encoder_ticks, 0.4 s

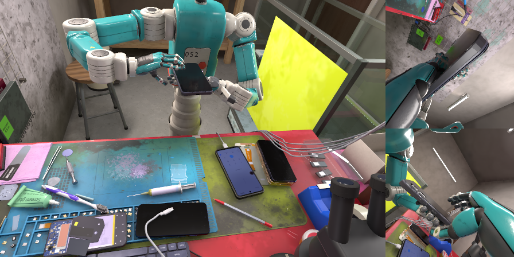R joints 94 69 -83 98 -5 64 94, 329 -113 979, -3 78 -63, -4 62 78, 54, tips 10 -1 82, 13 63 83, 3 63 82, -8 63 80, -18 62 71. L joints 43 13 -35 99 132 -51 109, 331 -67 1001, -9 -47 88, 15 87 47, 19, tips 34 -69 49, 18 -96 63, 3 -101 67, -12 -97 63, -27 -84 52. Torso joints 246. Camera 834 -178 1273, -71 19 -68, 16 98 10
3123,2836,1103,3164,1996,2778,3118,54,10,-1,82,13,63,83,3,63,82,-8,63,80,-18,62,71,2539,2194,1655,3178,3554,1463,3283,19,34,-69,49,18,-96,63,3,-101,67,-12,-97,63,-27,-84,52,246

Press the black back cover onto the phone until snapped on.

3135,2825,1090,3211,1947,2722,3147,54,10,-1,82,13,63,83,3,63,82,-8,63,80,-18,63,70,2540,2193,1655,3179,3554,1464,3284,19,32,-70,48,18,-96,63,3,-101,67,-11,-96,65,-27,-82,55,246
